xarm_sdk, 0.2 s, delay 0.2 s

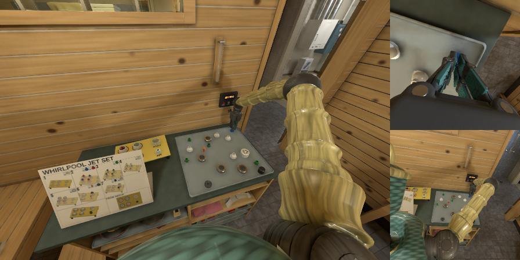R 820 -658 53, 0 1 -100, -10 -100 -1, 6. Base. Head -22 40. Camera 129 -33 752, 71 -28 -64, -37 -93 0
arm.set_servo_cartesian([820.1, -658.3, 53.3, -179.3, -0.1, -5.6])
arm.set_gripper_position(49)
base.move(0.0, 0.0, 0.0)
head.move(-21.7, 40.0)

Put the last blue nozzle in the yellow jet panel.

arm.set_servo_cartesian([819.2, -658.2, 59.2, -179.4, -0.1, -5.6])
arm.set_gripper_position(0)
head.move(-21.6, 40.0)
